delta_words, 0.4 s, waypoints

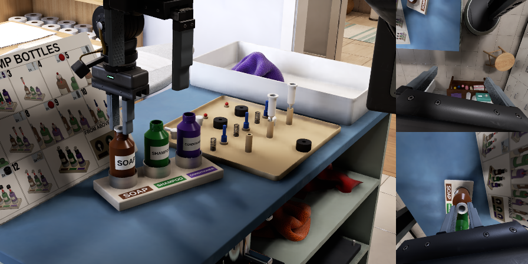R -139 497 1152, 0 100 0, -78 0 62, 26. L -57 245 751, 0 100 0, 71 0 -71, 110. Base. Camera 650, 1 40 91, 100 -3 0

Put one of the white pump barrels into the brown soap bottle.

R right 0 open 11 L right 0 B500500500
